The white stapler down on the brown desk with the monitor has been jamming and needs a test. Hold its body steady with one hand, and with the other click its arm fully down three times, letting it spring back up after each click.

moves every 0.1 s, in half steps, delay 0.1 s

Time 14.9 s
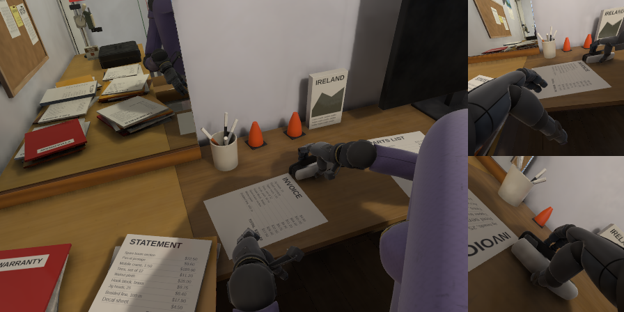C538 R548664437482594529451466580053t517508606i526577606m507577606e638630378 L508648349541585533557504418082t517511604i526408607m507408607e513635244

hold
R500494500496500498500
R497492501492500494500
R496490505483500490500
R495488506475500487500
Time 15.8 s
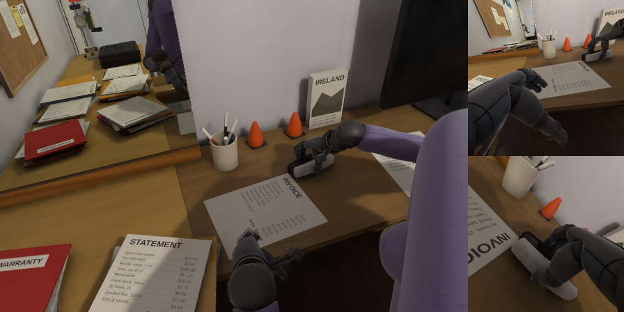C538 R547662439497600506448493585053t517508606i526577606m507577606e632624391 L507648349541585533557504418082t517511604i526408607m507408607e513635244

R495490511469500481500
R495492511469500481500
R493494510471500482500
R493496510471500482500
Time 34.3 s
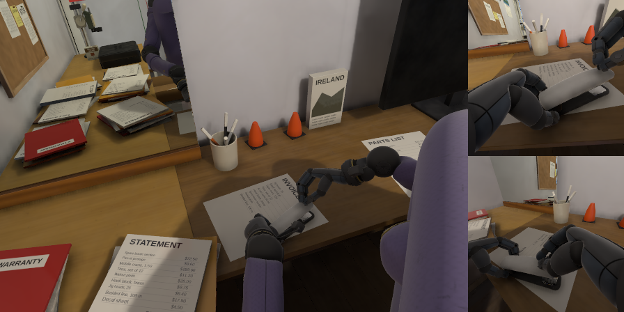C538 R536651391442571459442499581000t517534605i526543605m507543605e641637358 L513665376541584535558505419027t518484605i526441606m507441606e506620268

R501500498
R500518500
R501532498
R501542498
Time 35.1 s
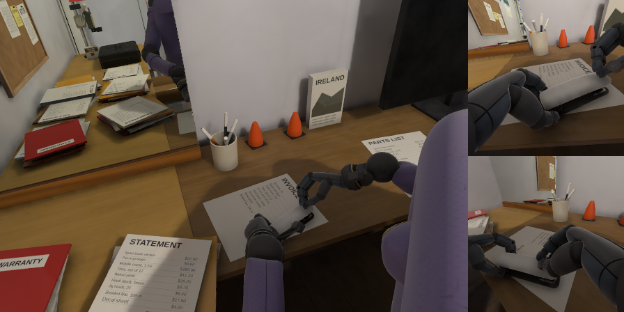C538 R536655392440570460442497582000t517533605i526540603m507540603e641636357 L513664376541585535558505419027t518484605i526441606m507441606e506620268

R502516490m500504503
R502496490
R500478491
R501470492t500502500i500503502m500503502
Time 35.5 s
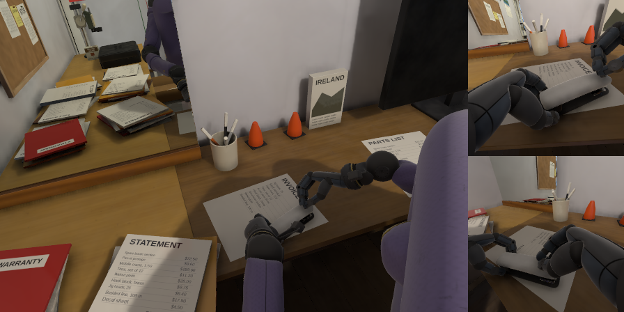C538 R536654392442570460442499582000t517533605i526541604m507541604e641636358 L513665376541584535558505419027t518484605i526441606m507441606e506620268

R502476495t500494501i500510503m500510503 Lt498493499m500501500
R502482496t500478502i500521503m500522503
Rt500468501i500534501m500529501
R501494498t500473499i500526499
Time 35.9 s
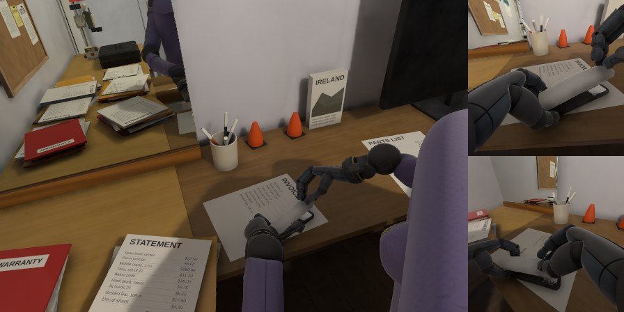C538 R536649391442571459442500582010t517527606i526552608m507552608e641636359 L513665376541584535558505419027t518484605i526442606m507441606e506620267

Ri500517498m500515498
Rt500494499m500507499
hold
hold
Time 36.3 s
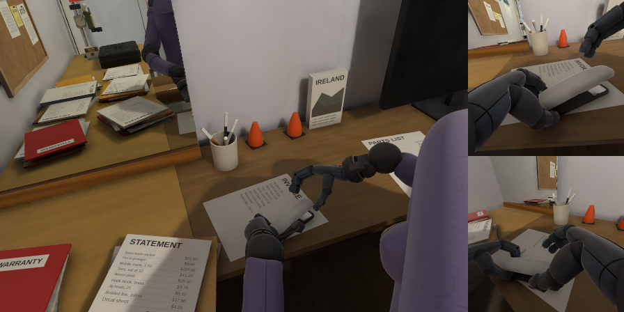C538 R536649391442571459442500582061t517501606i526578607m507578607e641636359 L513665376541585535558505419027t518484605i526441606m507441606e506620267

Rt500501500i500500499
Ri500500499
Ri500499500
Ri500499500
Ri500499500
Ri500501500
R497500497i500501500 Lt499496499i500502499
R491500491501500498500 L502504496t501500500i500499500m500499500e497494503
R481498485502500496500 L502502496t500502500i500498500m500498500e494492504
R470498480503498497500 Lt500504500i500496500m500496500
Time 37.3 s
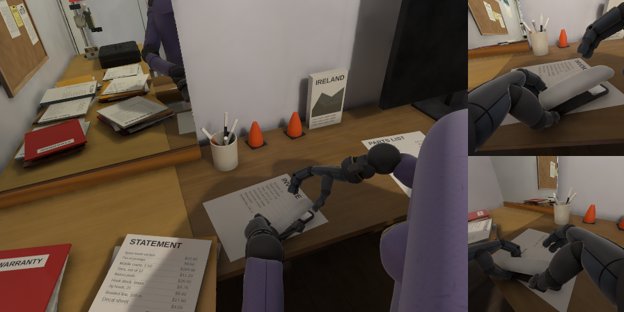C538 R535649390443571459442500581061t517502606i526579607m507579607e640637359 L513665376541585535558505419028t518484605i526441606m507441606e506620268

R467504476503498497500 L500498496t499510500i500488500m500488500
R471512478502500496500 L498490495t498524499i500476501m500474500e489492499
R479518484502500496500 L495476491t499525498i500473500m500468499e476482496
R487522490 L493460486t499516498i500480500m500479499e465474491
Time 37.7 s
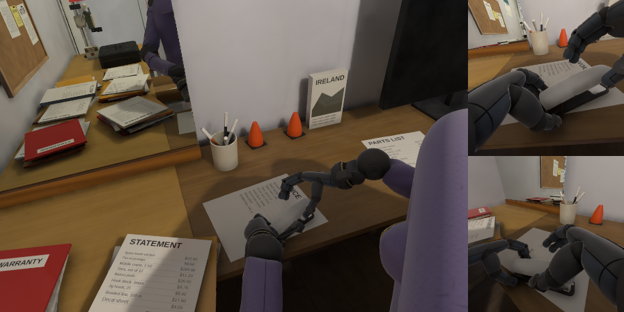C538 R528651386445573460441500581062t517502606i526579607m507579607e633640357 L512664376541585534558505419051t518495606i526429607m507429607e504619267

R493526492 L489456471i500490500m500489500e460478477
R494528493 L486458454m500497500
R496524494501500498500t500512500i500489500m500489500 L481462436
R497514497 L478464422
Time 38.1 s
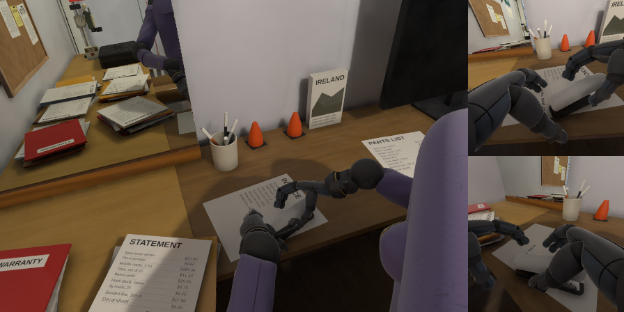C538 R526657384445574460441500581062t517502606i526579607m507579607e631641355 L510656370541585534558505419082t517511604i526408607m507408607e496615261

R499506497t500511500i500489500m500489500 L479468416
Rt500510500i500488500m500488500 L480472418e464488424
Rt500509500i500494500m500494500 L485476432
Rt500497500i500494500m500494500 L490482454
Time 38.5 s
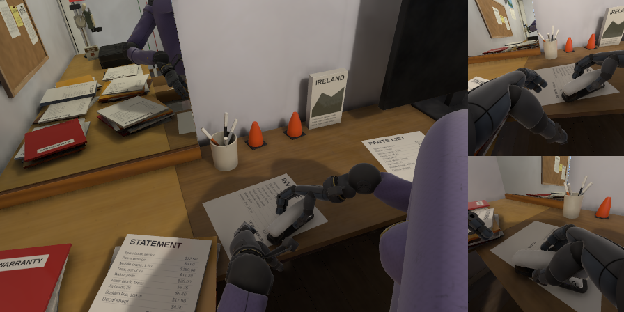C538 R525659384446574460441500581035t517514606i526565607m507565607e631641354 L505649353541585535558505419082t517511604i526408607m507408607e488614244

Rt500502499i500496499m500498499 L495490473
Rt501510498i500492497m500495498 L499496488
Rt502520496i500489496m500494498
Rt502520496i500488496m500493498
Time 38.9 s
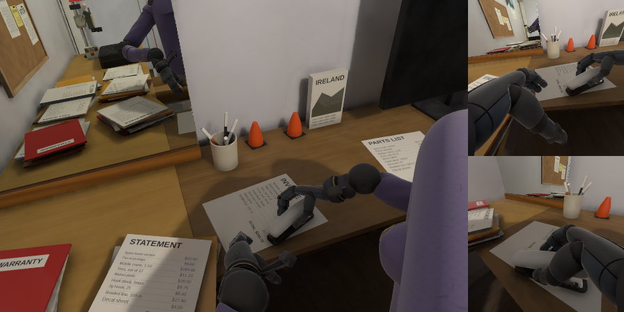C538 R525659384446574460441500581031t517515606i526561607m507561607e631641354 L504647346541585534558505419082t517511604i526408607m507408607e486613238

Rt502521495i500486496m500492498
Rm500491498
hold
Ri500486495
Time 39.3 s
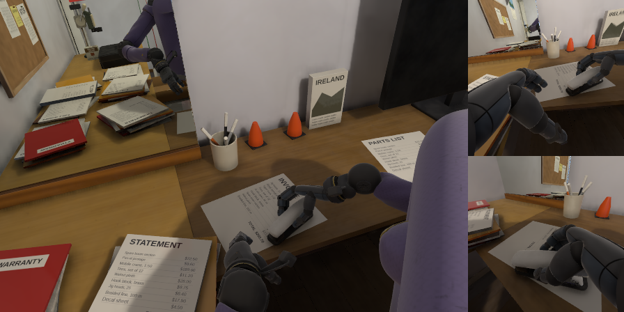C538 R525659384446574460441500581029t516517605i526561607m507561607e631641354 L504647346541585534558505419082t517511604i526408607m507408607e486613238

R501494498
R501488498
R501478503
R504466511502502501500t506520495
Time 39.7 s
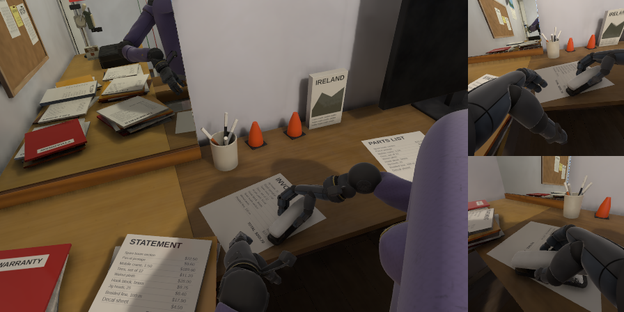C538 R525658384446574460441501581028t514517605i526561607m507560607e631641354 L504647346541585534558505419082t517511604i526408607m507408607e486613238

R509464524502506501500
R515466544499510502500
R519474564499514502500t508519495 L501498498
R522482576500518500500
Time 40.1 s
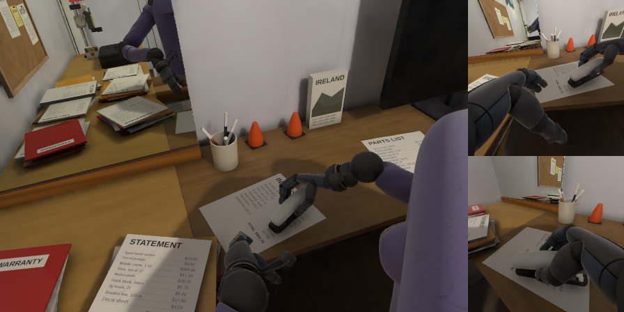C538 R526653388445574462444500583028t513517605i526560607m507560607e630641358 L504647346541585534558505419082t517511604i526408607m507408607e486613238

R524490581500520500500
R526494589502520501500
R527494591502520501500
R527494591500522500500
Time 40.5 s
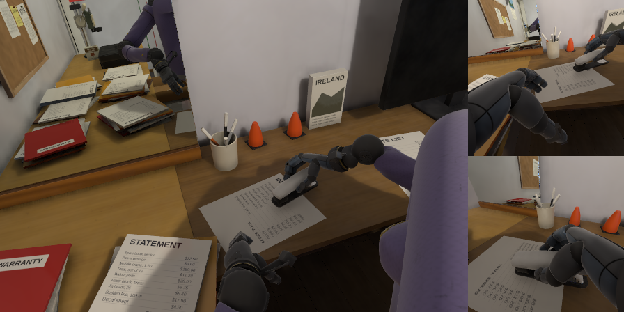C538 R531650408439574471457500590028t515517605i526560607m507560607e630640363 L504647346541585534558505419082t517511604i526408607m507408607e486613238

R527496589500522500500
R527496589500520500500
R527496589500520500500
R527494591502522501500t507521495
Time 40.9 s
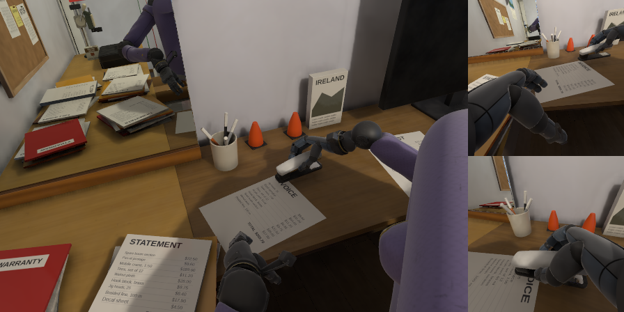C538 R537650429436574481472500596028t515517605i526560607m507560607e628638369 L504647346541585534558505419082t517511604i526408607m507408607e486613238

R526496589502522501500
R525496584500520500500
R522500576500518500500
R521506569500516500500
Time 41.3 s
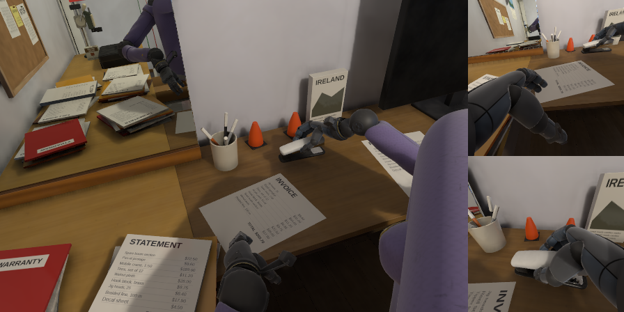C538 R542651450433574491487500599029t516516605i526560607m507560607e624636376 L504647346541585534558505419082t517511604i526408607m507408607e486613238

R516514551500512500500
R511516534503508499500
R506520516503506499500
R503524503
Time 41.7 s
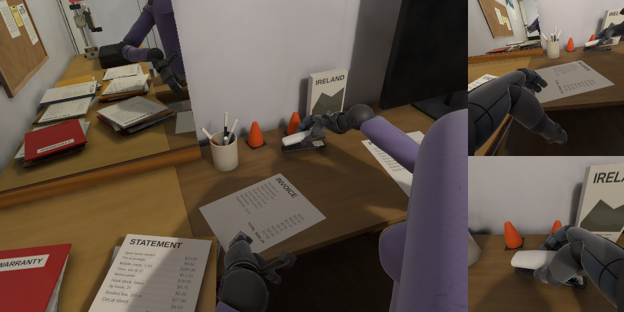C538 R545654462433574498496500600029t516516605i526560607m507560607e621635381 L504647347541585534558505419082t517511604i526408607m507408607e486613238

R501520498
R501510498
R502504496t507520495
hold
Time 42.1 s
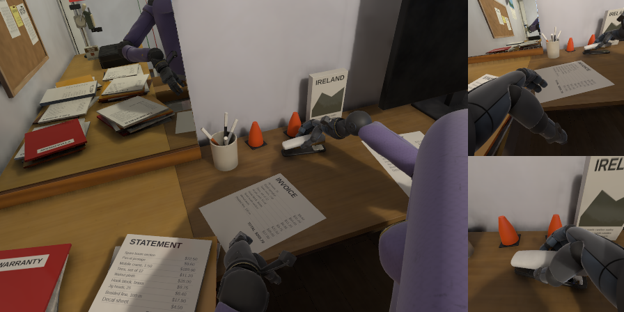C538 R546659463433574499498500600029t516516605i526560607m507560607e620635380 L504647346541585534558505419082t517511604i526408607m507408607e486613238

hold
R501496498
hold
hold
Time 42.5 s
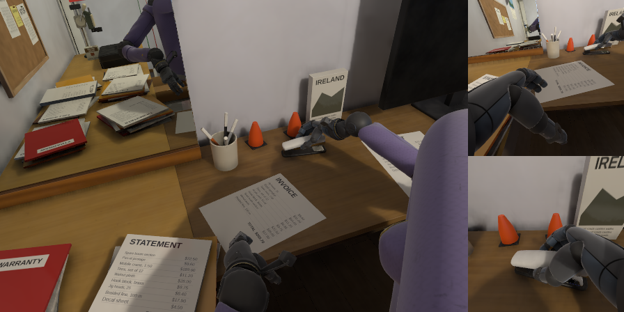C538 R546660463433574499498500600029t517516605i526561607m507560607e620635380 L504647346541585534558505419082t517511604i526408607m507408607e486613238

Rt503513498i500491498m500495499
R501494498t501502500i500499500m500499500
Rt500498500i500502500m500502500
R502494496t500497500i500504500m500504500
R503488497t500493500i500509500m500508500
R506482496t500482500i500522499m500518500
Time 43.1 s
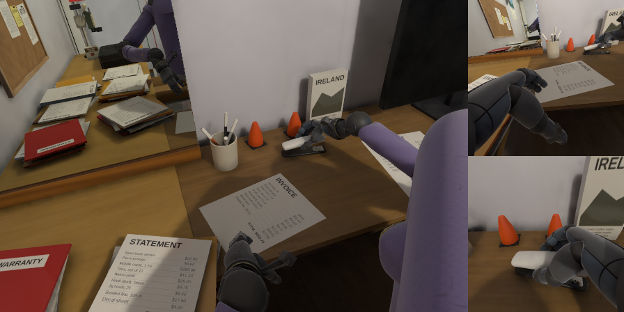C538 R546659463433574499498500600036t517513605i526564607m507564607e620635380 L504647346541585534558505419082t517511604i526408607m507408607e486613238

R511472496t501478499i500528499m500525500
R516462494i500521499m500520499
R519454487t500490498m500511499
R519450473
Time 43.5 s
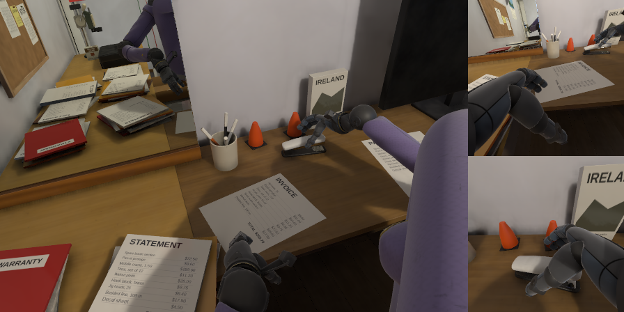C538 R548653462433574499498500600083t517492605i526590607m507590607e622635380 L504647346541585534558505419082t517511604i526408607m507408607e486613238

R520450456i500501500
R520450446
R519450443
R518454447
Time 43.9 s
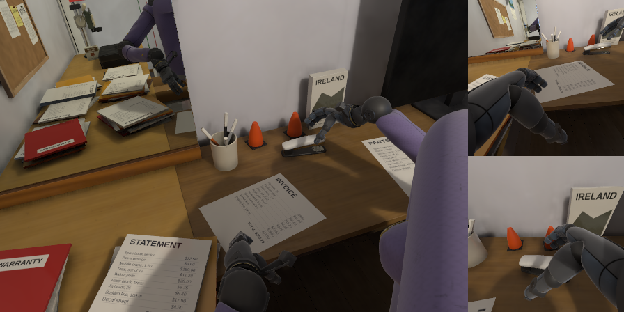C538 R553642453433574499498499600083t517489604i526592607m507592607e627635376 L504647346541585534558505419082t517511604i526408607m507408607e486613238

R515466458
R510476474
R504486486
hold
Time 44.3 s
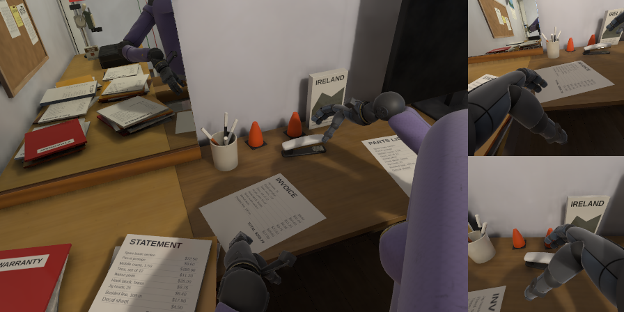C538 R555636446433574499498499600083t517489604i526592607m507592607e631636372 L504647346541585534558505419082t517511604i526408607m507408607e486613238

hold
hold
hold
hold
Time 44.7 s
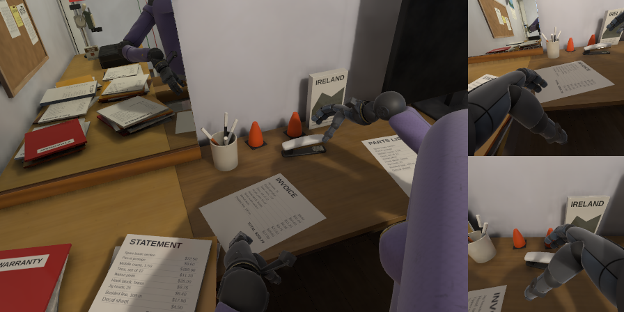C538 R555636446433574499498500600083t517489604i526592607m507592607e631636372 L504647346541585534558505419082t517511604i526408607m507408607e486613238

hold
hold
hold
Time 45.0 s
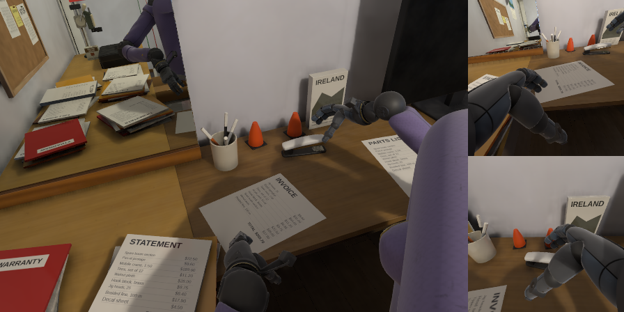C538 R555636446433574499498500600083t517489604i526592607m507592607e631636372 L504647346541585534558505419082t517511604i526408607m507408607e486613238

hold
hold
hold
hold
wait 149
done
